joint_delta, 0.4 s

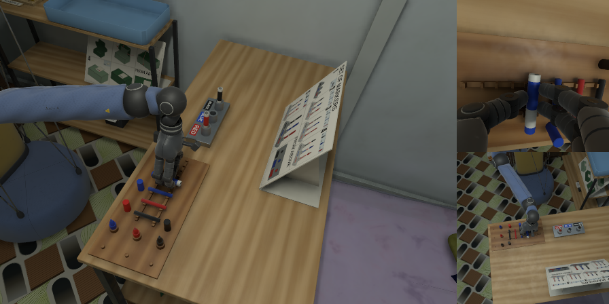R joints 30 4 -23 74 17 -103 93, 876 -167 46, 1 -19 -98, -3 -98 19, 12, tips 0 -18 176, 15 17 178, -15 17 178. Torso joints 877. Base. Camera 1149 -723 886, -12 64 -76, 96 28 8

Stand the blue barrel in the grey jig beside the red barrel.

R492509474565503502503488t500509497i500493497m500492498 B500500500
